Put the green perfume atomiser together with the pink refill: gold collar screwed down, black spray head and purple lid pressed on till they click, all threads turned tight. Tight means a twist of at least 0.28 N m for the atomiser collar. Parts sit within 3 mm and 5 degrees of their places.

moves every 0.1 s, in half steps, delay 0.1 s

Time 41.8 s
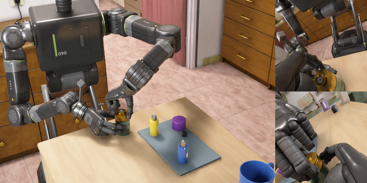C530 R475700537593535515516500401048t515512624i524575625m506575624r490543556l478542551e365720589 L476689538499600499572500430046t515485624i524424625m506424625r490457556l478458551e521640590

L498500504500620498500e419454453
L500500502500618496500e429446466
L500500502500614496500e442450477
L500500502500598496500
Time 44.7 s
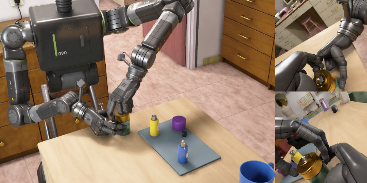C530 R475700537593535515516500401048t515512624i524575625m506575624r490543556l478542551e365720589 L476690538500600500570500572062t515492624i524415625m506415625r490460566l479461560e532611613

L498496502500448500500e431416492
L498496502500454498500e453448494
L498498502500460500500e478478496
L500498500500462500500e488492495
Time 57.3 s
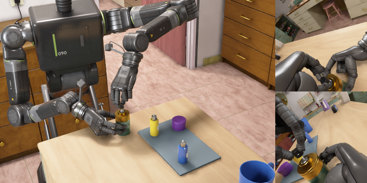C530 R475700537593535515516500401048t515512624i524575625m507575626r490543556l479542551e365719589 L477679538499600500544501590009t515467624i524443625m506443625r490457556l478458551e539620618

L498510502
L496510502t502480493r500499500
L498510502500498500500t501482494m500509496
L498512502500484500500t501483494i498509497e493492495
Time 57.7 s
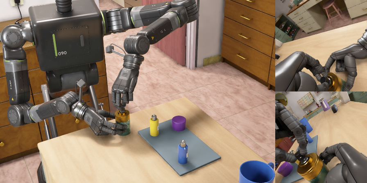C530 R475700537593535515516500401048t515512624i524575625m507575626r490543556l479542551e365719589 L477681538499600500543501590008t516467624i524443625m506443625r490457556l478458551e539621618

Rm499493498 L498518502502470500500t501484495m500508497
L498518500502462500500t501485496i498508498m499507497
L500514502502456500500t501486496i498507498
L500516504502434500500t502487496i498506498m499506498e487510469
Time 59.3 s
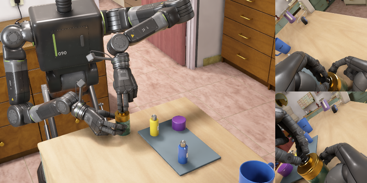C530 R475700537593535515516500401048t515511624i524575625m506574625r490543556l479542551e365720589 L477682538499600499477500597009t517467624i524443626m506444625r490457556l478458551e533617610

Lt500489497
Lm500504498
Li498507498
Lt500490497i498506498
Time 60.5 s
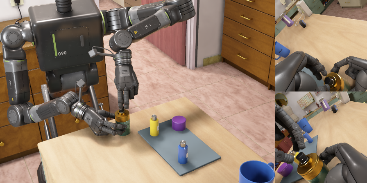C530 R475700537593535515516500401048t515511624i524575625m506574625r490543556l479542551e365720589 L478678538499600499485500599019t516472624i524437626m506438626r490457556l478458551e535617612

L603498503502524498500t499517500i500483500m500482500r500503507l501503504e545524574
L611504504500524500500t499518500i500483500m500482500r500502505l501502504e541528577
L609504504500524500500t500514500i499486500m500486500r500500502l501501503
L609506504500524500500t500507500r500500502l500500502
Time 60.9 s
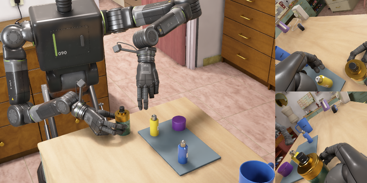C530 R475700537593535515516500401048t515511624i524575625m506574625r490543556l479542551e365719589 L499677538499600500502500600061t515492625i524416626m506416626r490459564l479461557e543621626

L607506502500524498500t500502500l500500502
L607510502500524498500
L591528504500526498500r500500501
L567550504500526498500
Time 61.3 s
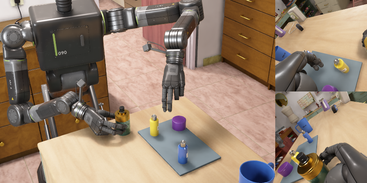C530 R475700537593535515516500401048t515511624i524575625m506574625r490543556l479542551e365719589 L521680539499600500518500598071t515497625i523410626m506411626r490459565l479461559e548628636

L538560503500524498500e504526500
L514554501500524498500e501520494
L500532500500516498500e499512492
hold
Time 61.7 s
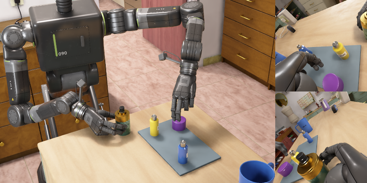C530 R475700537593535515516500401048t515511624i524575625m506574625r490543556l479542551e365720589 L528691539500600501534499594071t515497625i523410626m506411626r490459566l479461560e549633637

L498498502
hold
hold
L496514500498502500500t500496500i500502500m500504500
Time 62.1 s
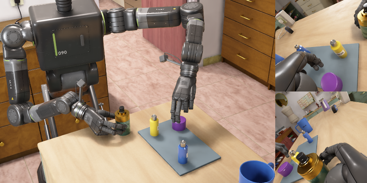C530 R475700537593535515516500401048t515511624i524575625m506574625r490543556l479542551e365719589 L528692539500600500535500594071t515497625i523410626m506411626r490459566l479461560e549634637

L494528499m500505500
L496538500500502500500t500496500i500503500m500505500
L496534500t500496500m500505500
L496526502t500496500i500503500m500505500
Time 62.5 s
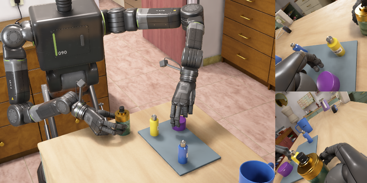C530 R475700537593535515516500401048t515511624i524575625m506574625r490543556l479542551e365719589 L528698539500600500536500593063t515493625i523413626m506416626r490459566l479461560e549636636

L496516502t500496500m500505500
L498508500t500496500i500503500m500506500
Lt500496500i500503500m500506500
Lt500496500m500506500
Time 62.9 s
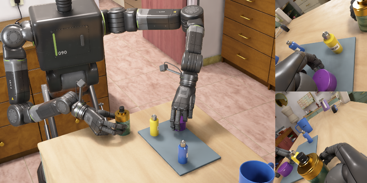C530 R475700537593535515516500401048t515511624i524575625m506574625r490543556l479542551e365719589 L528701539500600500536500593053t515488625i523416626m506423626r490459566l479461560e549638636

Lt500501500i500503500m500506500
Li500504500m500501500
Lm500500499
Li500505500
Li500505500
L498494502i500506500
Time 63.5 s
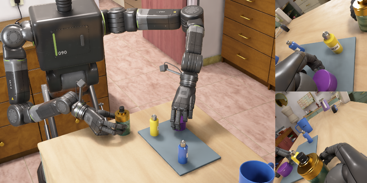C530 R475700537593535515516500401048t515511624i524575625m506574625r490543556l479542551e365719589 L528701539500600500536500593050t515489625i523422626m506425625r490459566l479461560e549638636

Li500506500
Li500504500
L496484500t500494499i500502499m500502499
L496466500t500488499i500504499m500504499r500500498l500499498
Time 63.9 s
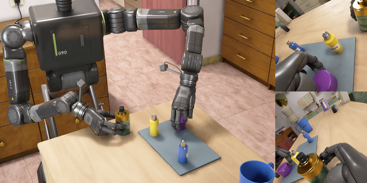C530 R475700537593535515516500401048t515511624i524575625m506574625r490543556l479542551e365719589 L528701539500600500536500593049t515490625i523427626m506425625r490459566l479461560e549638636

L494438501t501486499i500506499m500505499r500500497l501500497e501478506
Rt500515499i499494499m501493498 L488414501t501488499i499507499l501500497e499468506
L472404501t501487499i499509498m500507499r500500497l501499497e496464500
L448402499r500500497l501500498
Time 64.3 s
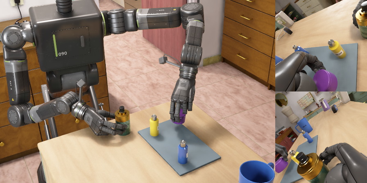C530 R475700537593535515516500401048t516511624i524575625m506574625r490543556l479542551e365720589 L527691539500600500536500593045t515487624i524426626m506426625r490459563l479461557e549634637

L422426499l500500498
L405446497i499507499r500500497l500500498
L397464497
L391470498m500505499r500499497l500499498e481466464
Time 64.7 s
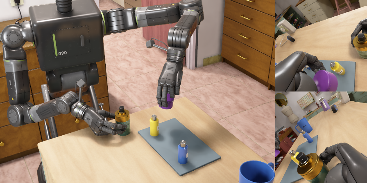C530 R475700537593535515516500401048t515512625i524575625m507574625r490543556l479542551e365719589 L513676538500600500536500593045t515487625i524427626m506427625r490459560l479460554e547627634

L392472500e478462460
L390472500e474460456
L391478498t502487498r499499499l500499499
L395490497
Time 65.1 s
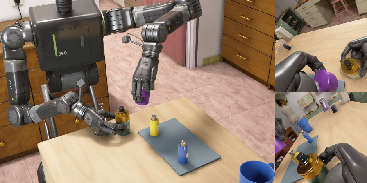C530 R475700537593535515516500401048t515512625i524575625m507574625r490543556l479542551e365720589 L492671538500600500536500593045t515487625i524427626m506427625r490459557l479459552e543620626

L420510499
L454528500m500506498r500499499
L484532501
L498518502
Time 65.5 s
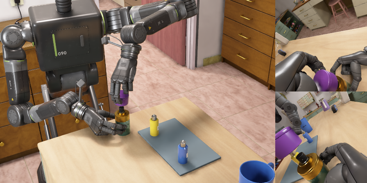C530 R475700537593534515516500401048t515512625i524575625m507574625r490543556l479542551e365720589 L476672537500600500536500593045t516487624i524427626m506427625r490458557l478458551e538617618

hold
hold
hold
L498500500495500492500t500482498i499510498m500507498
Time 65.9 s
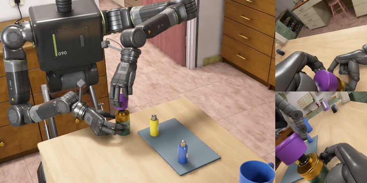C530 R475700537593535515516500401048t515512625i524575625m507574625r490543556l479542551e365720589 L476675537500600500536500593045t516487624i524427626m506427625r490457556l478458551e539619617

L496504498491500485500t502468493i498517496m500514495r500500501l500500501
L496506500491500485500t504453484i497525492m500521491e489486491
L496508500493500489500t504453484m500522491
L496514502t504452483i497526491m499523491r500500499l500500499
